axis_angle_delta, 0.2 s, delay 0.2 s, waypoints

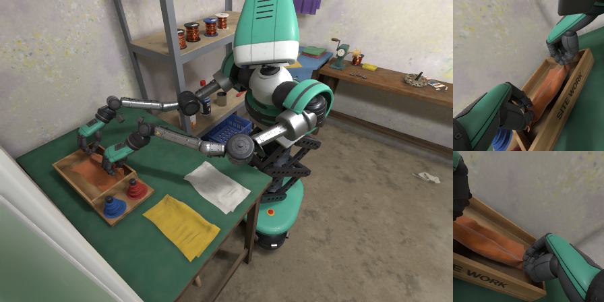R 809 -271 845, 30 6 -95, 93 20 31, 0, tips 16 42 123, 21 57 125, 4 56 124, -12 55 121, -28 57 109. L 750 -100 851, 30 -6 -95, -93 21 -31, 0, tips 16 -44 122, 21 -58 125, 4 -56 124, -13 -55 122, -27 -57 109. Base. Camera 711 634 1488, -39 -62 -68, -84 55 -1

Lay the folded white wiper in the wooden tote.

right position: 0.0 0.0 0.4; rotation: 0.33 -0.94 0.04 0.7; gripper: 2.7; thumb: -0.1 -1.8 0.2; index: 0.0 1.2 0.0; middle: 0.0 1.3 0.1; ring: 0.0 1.4 0.0; little: 0.1 1.4 0.0
left position: 0.0 0.0 0.2; rotation: -0.32 -0.95 0.05 0.9; gripper: 2.9; thumb: -0.1 2.0 0.2; index: 0.0 -1.2 0.0; middle: 0.0 -1.3 0.1; ring: 0.0 -1.5 0.0; little: -0.1 -1.5 0.0
base: 0.0 0.0 0.0
